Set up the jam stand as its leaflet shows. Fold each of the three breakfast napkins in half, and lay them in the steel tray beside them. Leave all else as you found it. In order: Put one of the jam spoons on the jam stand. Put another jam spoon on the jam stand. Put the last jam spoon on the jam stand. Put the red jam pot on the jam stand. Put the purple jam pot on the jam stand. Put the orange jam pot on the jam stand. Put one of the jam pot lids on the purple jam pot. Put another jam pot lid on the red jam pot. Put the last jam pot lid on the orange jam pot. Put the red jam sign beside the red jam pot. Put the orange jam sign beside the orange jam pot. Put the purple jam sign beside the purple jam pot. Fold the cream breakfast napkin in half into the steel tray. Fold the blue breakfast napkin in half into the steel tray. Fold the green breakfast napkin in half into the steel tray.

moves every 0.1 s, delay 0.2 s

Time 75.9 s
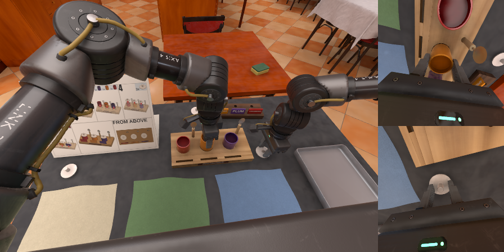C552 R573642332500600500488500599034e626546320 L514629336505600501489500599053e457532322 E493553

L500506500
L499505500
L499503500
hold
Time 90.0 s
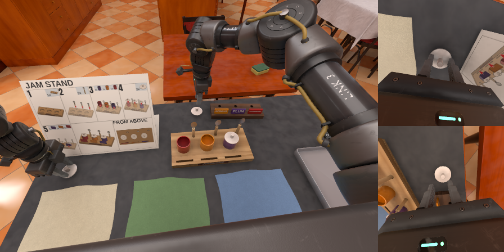C552 R506626387497600499488501599032e546537342 L383642308504600501489500599035e346544267 E493553

R500523500
R500518500
R500513500
R500507499
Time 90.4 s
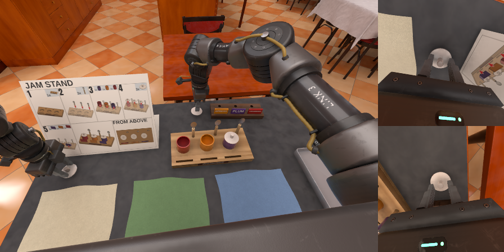C552 R505639388497600499488501599032e543546342 L383642308504600501489500599035e346544267 E493553

hold
hold
R500499500500500500497
hold
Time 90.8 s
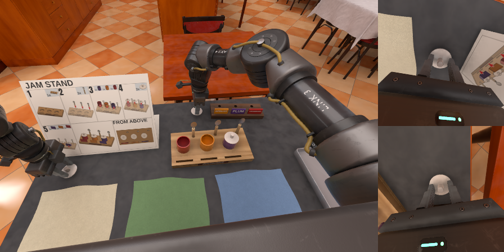C552 R505642388497600499488500599032e542549342 L383642308504600501489500599035e346544267 E493553

hold
R500500500500500500497
hold
R500500500500500500497
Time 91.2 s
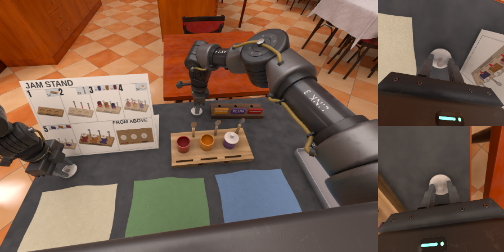C552 R505642388497600499488500599026e542549342 L383642308504600501489500599035e346544267 E493553

hold
R501500500500500500497
hold
R500500500501500500497
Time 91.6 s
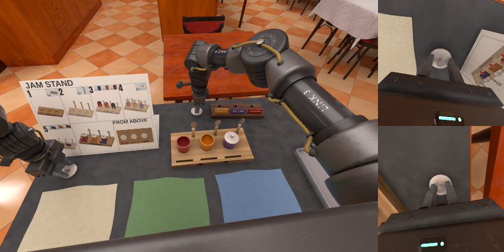C552 R505642388497600499488500599020e542549342 L383642308504600501489500599035e346544267 E493553

hold
R500500500500500500497
hold
R500500500500500500497
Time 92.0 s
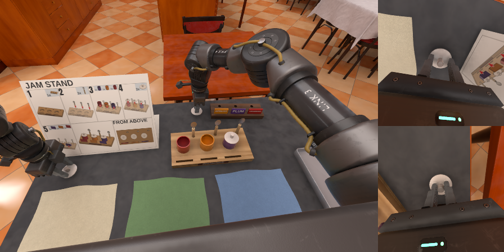C552 R505642388497600500488500599015e543549342 L383642308504600501489500599035e346544267 E493553

hold
R500500499500500500497
R500500499500500500497
R500500500500500500497
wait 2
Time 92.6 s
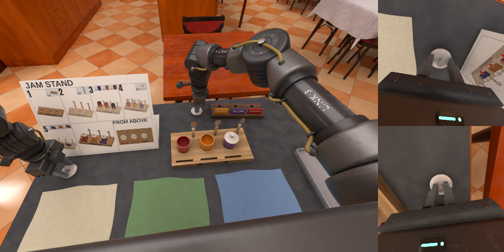C552 R505642388497600500489500599014e543549342 L383642308504600501489500599035e346544267 E493553

R500493500
R500484500
R500476499
R498472497
R495474492e505477499
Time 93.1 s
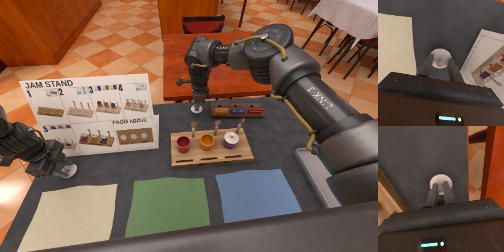C552 R505638388497600500489500599014e543546342 L383642308504600501489500599035e346544267 E493553

R491478486
R486483479
R482488474
R481491472
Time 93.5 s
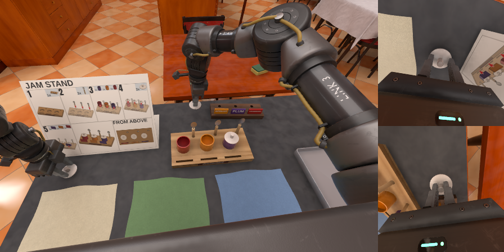C552 R502627384497600500489500599014e546537342 L383642308504600501489500599035e346544267 E493553

R481492471
R480492471
R481492471
R482492471
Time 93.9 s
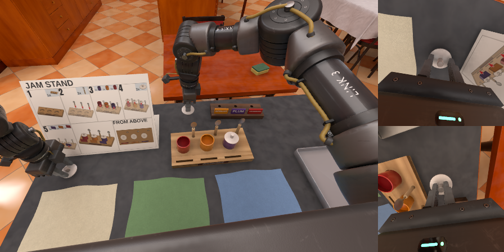C552 R494623371497600500489499599014e546533342 L383642308504600501489500599035e346544267 E493553

R484493470
R490495468e498493498
R495496467
R500498466
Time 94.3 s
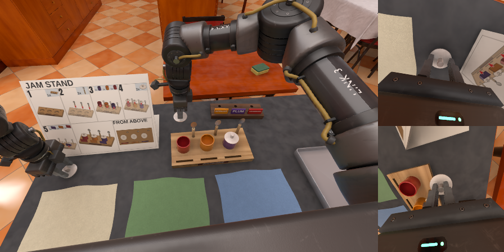C552 R486620358497600500489499599014e544531341 L383642308504600501489500599035e346544267 E493553

R503499466
R507501467e509497501
R509503470e507490499
R510505476e505492499
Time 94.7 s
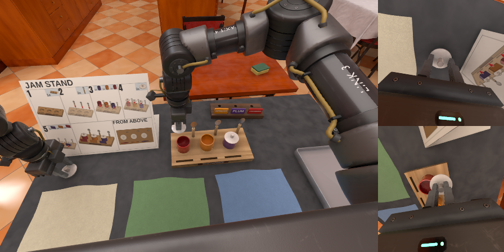C552 R487619343497600500489499599014e546529341 L383642308504600501489500599035e346543267 E493553

R509507483e505500501
R505509491499500500500e503506502
R502510497e501508502
Re500505501
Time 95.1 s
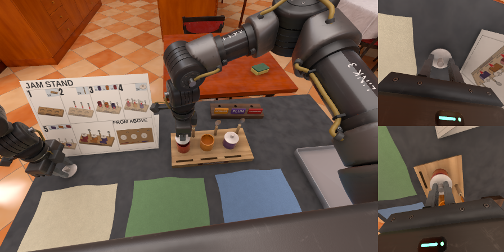C552 R491622334497600500489499599014e549527341 L383642309504600501489500599035e346544267 E493553

R500501500
hold
R500500500
R500501500
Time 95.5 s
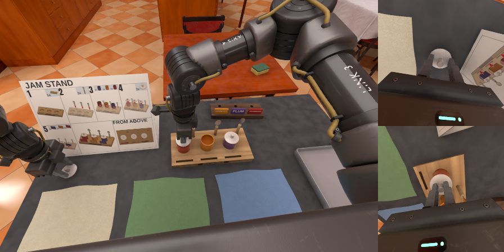C552 R491624333497600500489500599014e549529341 L383642308504600501489500599035e346544267 E493553

R500503500
R500505500
R500506500
R500505499
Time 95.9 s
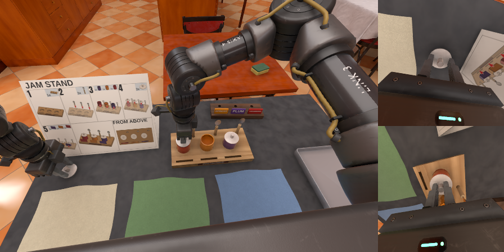C552 R491625333497600500489500599014e549530341 L383642308504600501489500599035e346544267 E493553

hold
R500502500
hold
hold
R500502500500500500516
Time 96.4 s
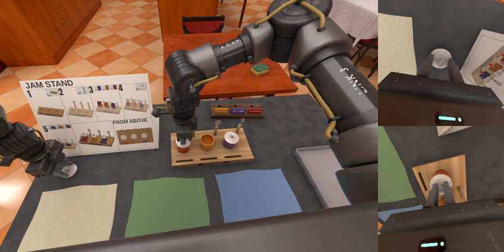C552 R491626333497600500489500599014e548531342 L383642309504600501489500599035e346544267 E493553

hold
hold
hold
hold
hold
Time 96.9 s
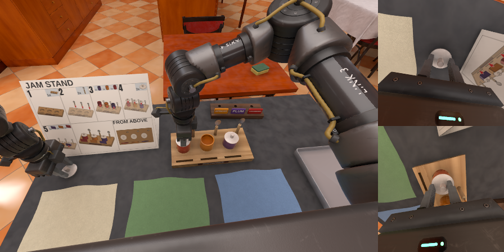C552 R491626333497600500489500599030e548531342 L383642308504600501489500599035e346544267 E493553

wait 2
R500494500
R501486500
R501476500
R501469500
R506467503e510474494
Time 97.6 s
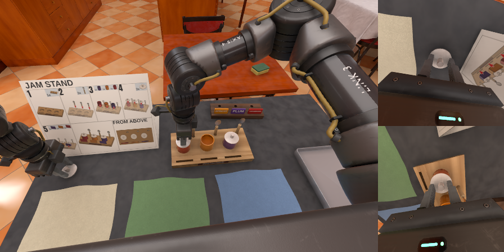C552 R491623333497600500489500599030e549529341 L383642308504600501489500599035e346544267 E493553

R513470506e517475494
R525479510500501500500
R535488515500502499500
R542495518500502499500
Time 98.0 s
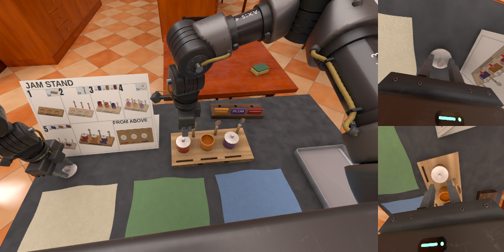C552 R494610335497600500489500599030e554519339 L383642308504600501489500599035e346544267 E493553

R545499519500502499497
R547500520500503499500
R546500519e539499493
R547500519500502499500e538498491
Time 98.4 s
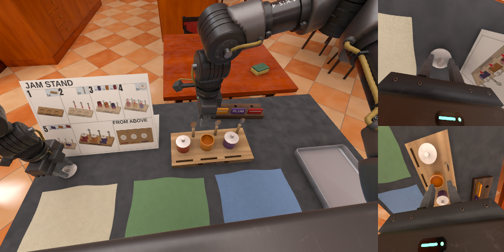C552 R514606343498600500492500600030e575517338 L383642308504600501489500599035e346544267 E493553

R547500520500503499500e536500490
R546500520
R546501520500502499500
R545503521500502498500
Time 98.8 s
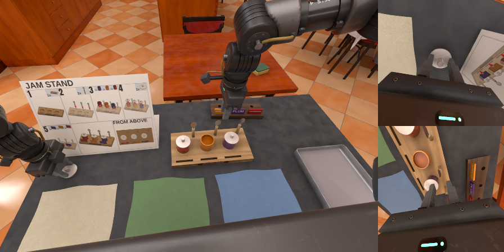C552 R532606351498600500495500600027e588517335 L383642308504600501489500599035e346544267 E493553

R541506523500502499500
R539512526
R537516528e511510498
R534519530501500499500e506510500
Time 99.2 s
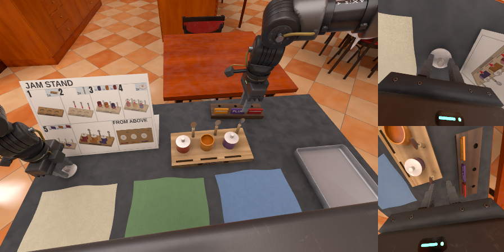C552 R551608361499600499498501600027e601520331 L382642308504600501489500599035e346544267 E493553

R533520531e502513503
R528521526e500514504
R523523522
R515526515
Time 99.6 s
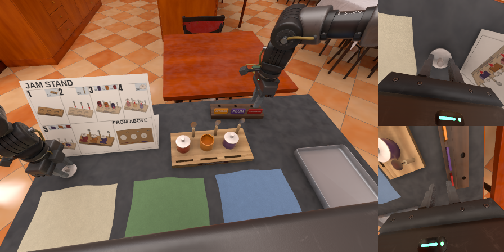C552 R566616374500600499499501600027e604525331 L383642308504600501489500599035e346544267 E493553

R507527508
R502526503
R500523501
R499518500
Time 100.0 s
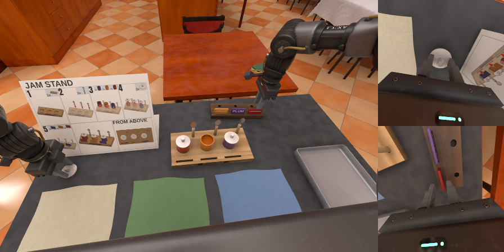C552 R574627381500600499499501600027e603533334 L382642308504600501489500599035e346544267 E493553

R499513500
hold
R500502499
R500500499
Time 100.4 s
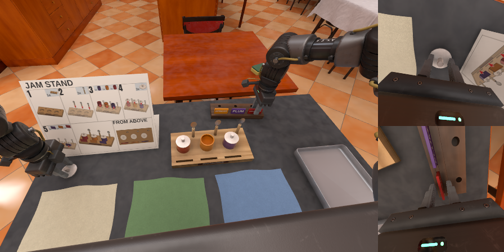C552 R574635382500600500499500600027e602538335 L383642308504600501489500599035e346544267 E493553

R500500500
L500500500500500500497
hold
hold
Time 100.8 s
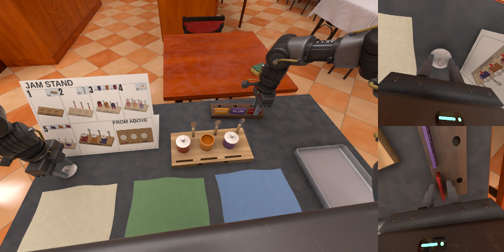C552 R574636382500600500499500600027e603538335 L383642308504600501489500599035e346544267 E493553

L500500500500500500497
hold
L500500500500500500497
hold
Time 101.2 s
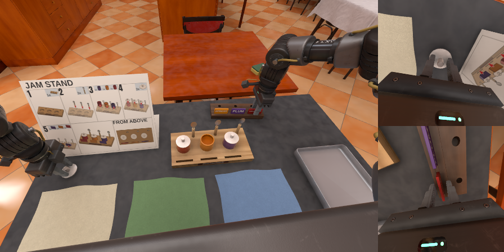C552 R574636382500600500499500600027e602538335 L382642308504600501489500599030e346544267 E493553

L500500500500500500497
hold
L500500500500500500497
hold
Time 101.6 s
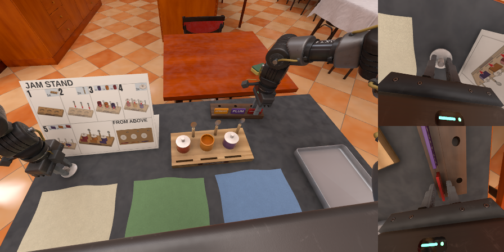C552 R574636382500600500499500600027e602538335 L382642308504600501489500599024e346543267 E493553

L500500500500500500497
hold
L500500500500500500497
L500500500
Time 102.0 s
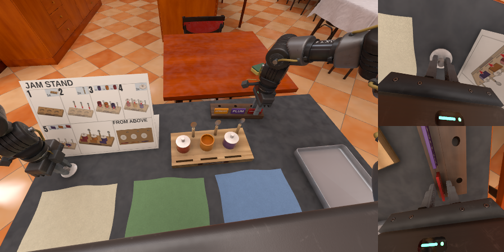C552 R574636382500600500499500600027e602538335 L382642308504600500489500599018e346543267 E493553

L500500500500500500497
hold
L500500500500500500497
L500500500500500500497
L500500500500500500497
L500500500500500500497
hold
L500500500500500500497
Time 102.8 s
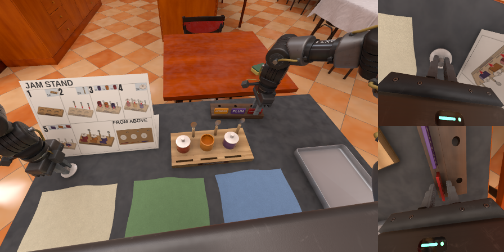C552 R574636382500600500499500600027e602538335 L382642308504600500489500599014e346543267 E493553

L500499500
L500492500
L501484500
L501476499
L504471499
L513471500
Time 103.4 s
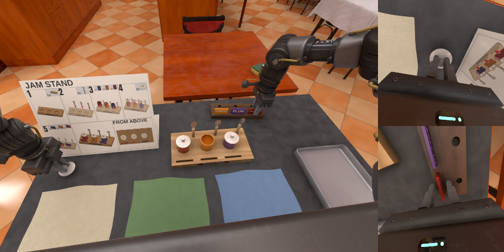C552 R574636382500600500499500600027e603538335 L383637308504600500489500599014e346542266 E493553

L523475501
L534482501
L543488502e517485531
L547491502e523485537
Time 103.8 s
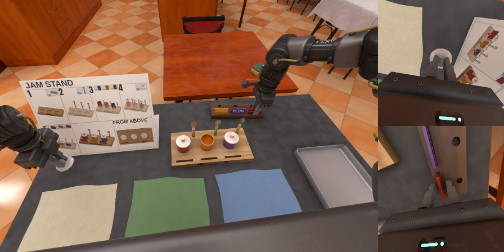C552 R574636382500600500499500600027e603538335 L392625309504600501489500599014e348535270 E493553

L547492501500500500500e527488538
L547492501e529488537
L547492501e533488537
L547492501e536488536
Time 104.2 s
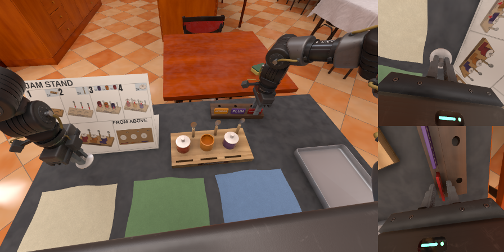C552 R574636382500600500499500600027e602538335 L410621310503600501489500599014e356530282 E493553

L547492501e539489534
L547492502e540488531
L546492502
L546492502
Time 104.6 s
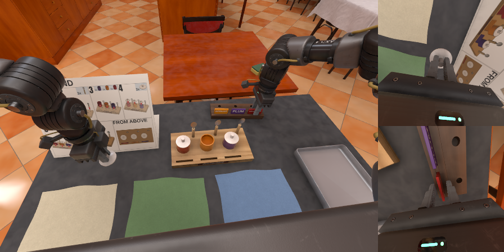C552 R574636382500600500499500600027e602538335 L431618311503600501489500599014e372525299 E493553

L547492503
L547494504
L547496505
L546498506e545496515
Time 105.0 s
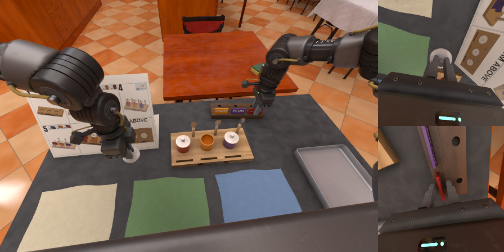C552 R574636382500600500499500600027e603538335 L452614313503600501489500599014e391520311 E493553

L546499508e546497512
L546499509e544500510
L546500508e545501507
L546500508
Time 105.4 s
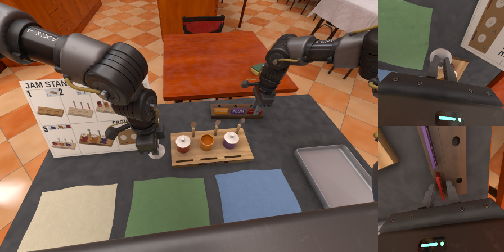C552 R573636382500600500499500600027e602538335 L472614316503600501489500599014e412519319 E493553

L546499509
L546499509
L545501509
L541503514
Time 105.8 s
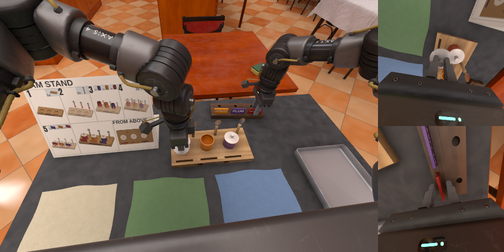C552 R573636382500600500499500600027e602538335 L493614320503600500489500599014e432520321 E493553

L535505520
L526508524
L518511525
L511513521
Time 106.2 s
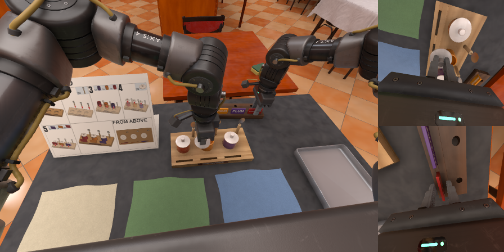C552 R573636382500600500499500600027e602538335 L511616329503600500489500599014e452524321 E493553

L506513514
L502513507
L500512502
L499507500
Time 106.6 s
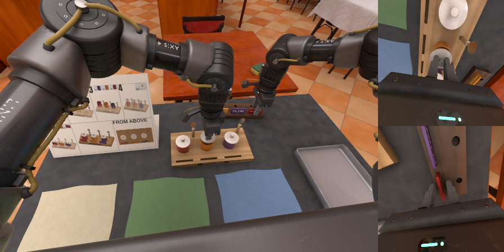C552 R573636382500600500499500600027e602538335 L514621336503600500489500599014e456527321 E493553

hold
hold
hold
L500503500
L500505500
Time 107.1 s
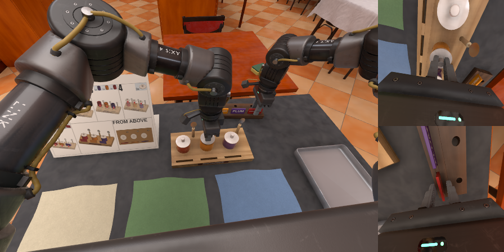C552 R573636382500600500499500600027e602538335 L514624336503600501489500599014e457530321 E493553

L500506499
L500505500
hold
L500502500
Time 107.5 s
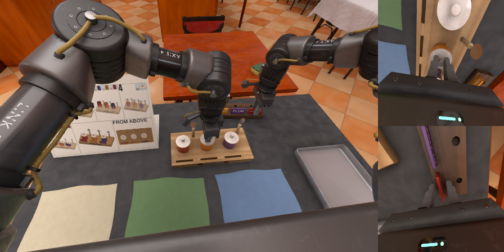C552 R573636382500600500499500600027e602538335 L514626336503600501489500599014e457531321 E493553

hold
hold
L500502500500500500516
hold
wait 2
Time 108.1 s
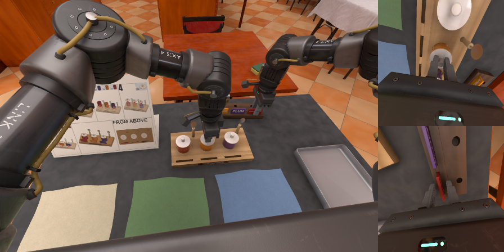C552 R574636382500600500499500600027e602538335 L514626336503600501489500599018e457531322 E493553

hold
hold
L500495499
L500487499
L499478499
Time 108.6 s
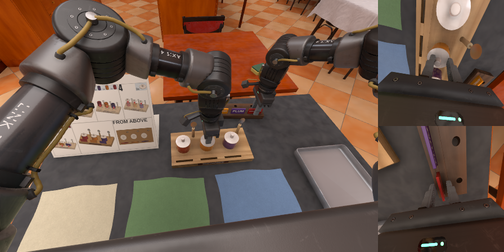C552 R573636382500600500499500600027e602538335 L514626336503600501489499599030e457531322 E493553

L496473497
L488473492
L478477487
L468484481
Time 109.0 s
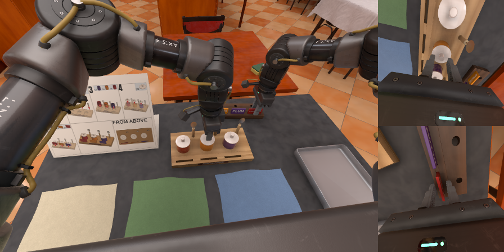C552 R573636382500600500499500600027e602538335 L514617335503600501489500599030e455525320 E493553

L461490477e461486501
L458492476
L457493478
L455495482
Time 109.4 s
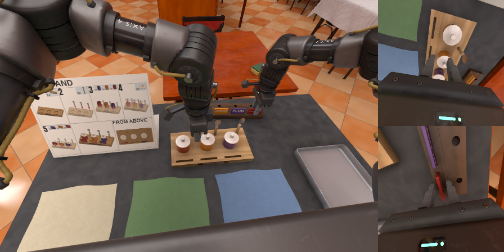C552 R573636382500600500499500600027e602538335 L501610327504600501489499599030e441518320 E493553

L453497487499500501503
L451498491
L450499492499500501504
L451499493
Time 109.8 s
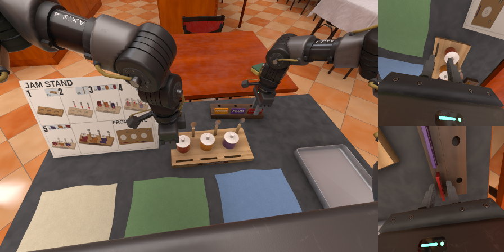C552 R573636382500600500499500600027e602538335 L482607319504600501489499599030e422515319 E493553

L452499494e456496485
L451498494500500502500
L451498493500500502503
L451499493
